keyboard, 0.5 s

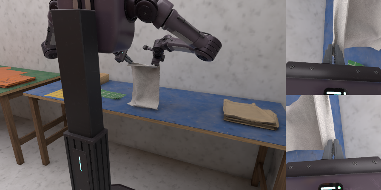R 94 257 1313, 0 64 77, 33 -73 60, 4. L -88 258 1394, 62 64 46, -28 73 -62, 5. Base. Camera 576, 0 35 94, 100 0 0

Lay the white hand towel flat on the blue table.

R> d17 f38 w39 k1 j1 L> d17 f37 w38 k1
